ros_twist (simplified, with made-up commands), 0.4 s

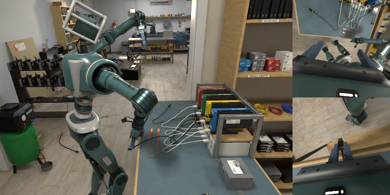R 134 -308 833, -28 6 -96, 63 76 -14, 17. L 453 10 1330, -9 -43 -90, -59 -71 40, 110. Base. Camera -287 -1109 1514, 51 77 -39, 83 -56 -3

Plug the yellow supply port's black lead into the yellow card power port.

right_twist: {linear: {x: 0.118, y: -0.032, z: 0.130}, angular: {x: 0.51, y: 0.07, z: -0.91}}
right_gripper: {position: 0.000}
left_twist: {linear: {x: 0.000, y: 0.000, z: 0.000}, angular: {x: 0.00, y: 0.00, z: 0.00}}
left_gripper: {position: 0.110}
cmd_vel: {linear: {x: 0.000, y: 0.000}, angular: {z: 0.000}}
